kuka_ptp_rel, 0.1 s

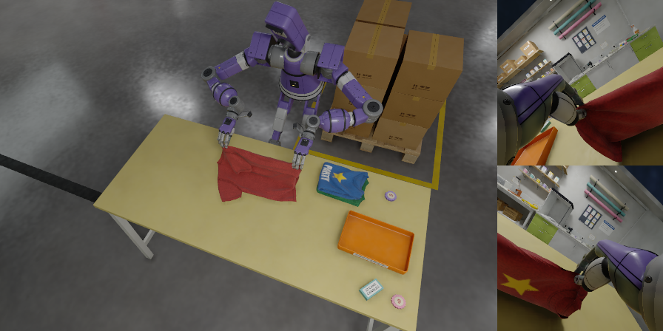R joints 76 57 -62 123 6 -65 72, 577 -191 167, 50 0 -86, 86 0 50, 0, tips 16 44 122, 22 58 126, 4 58 126, -13 51 122. L joints 90 59 -79 123 6 -65 82, 576 185 167, 50 0 -86, -86 -1 -50, 1, tips 17 -44 122, 22 -60 126, 4 -60 125, -13 -54 122. Torso joints 420. Base. Camera 1497 395 1432, -53 -27 -80, -39 92 -5

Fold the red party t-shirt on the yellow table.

R: PTP_REL {A1 -1.37, A2 0.38, A3 -0.26, A4 0.92, A5 -1.08, A6 -0.38, A7 0.77}
L: PTP_REL {A1 -1.38, A2 0.58, A3 -0.25, A4 1.07, A5 -1.14, A6 -0.35, A7 0.81}
L: GRIP(0.0)
